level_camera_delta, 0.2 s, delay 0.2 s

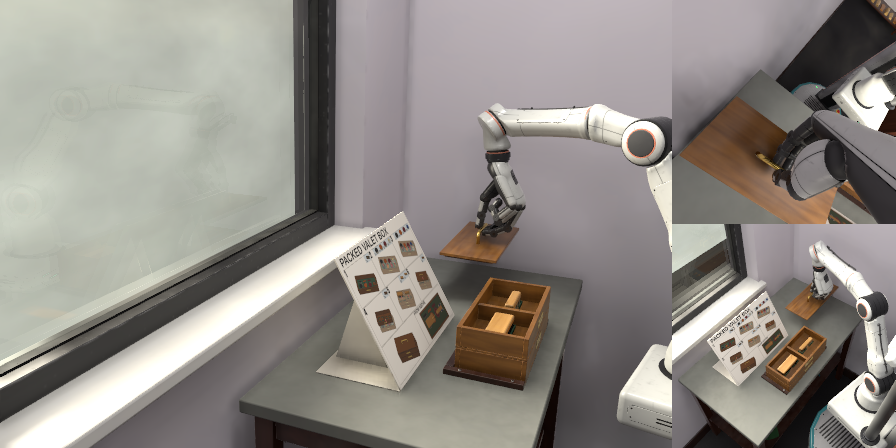R 418 513 1797, -46 86 21, 79 51 -34, 4, tips 21 53 176, 33 79 178, 9 79 178, -15 61 79, -31 60 72. Base. Camera 703, 0 27 96, 100 -1 0

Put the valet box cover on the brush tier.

R500469408499501500496t502523492i498488496m500487493r500501500l501500500
